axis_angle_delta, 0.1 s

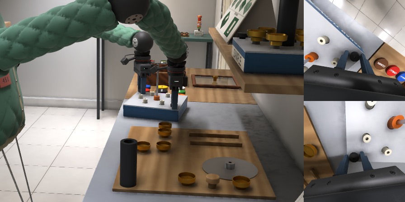R 713 226 64, 0 1 -100, -8 100 1, 35. L 571 428 64, 0 0 -100, -34 94 0, 36. Base. Camera 712 -1442 547, -5 96 -27, 100 6 3

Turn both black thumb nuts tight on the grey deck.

right position: 0.0 -0.1 -0.3; rotation: -0.14 0.25 -0.96 0.8; gripper: 4.2
left position: 0.0 0.0 -0.2; rotation: -0.33 0.51 0.80 0.1; gripper: 3.7
base: 0.0 0.0 0.0
